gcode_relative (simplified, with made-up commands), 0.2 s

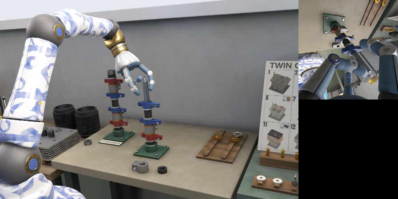R 528 47 993, 2 -52 -85, 0 -85 52, 50, tips 0 28 102, 31 17 147, -31 18 147. Base. Camera -173 -727 1268, 66 69 -28, 70 -71 -9

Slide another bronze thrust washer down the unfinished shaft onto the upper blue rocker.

G91 G1 X26.5 Y4.1 Z-3.8 A2.7 B0.3 C6.7 S50.2
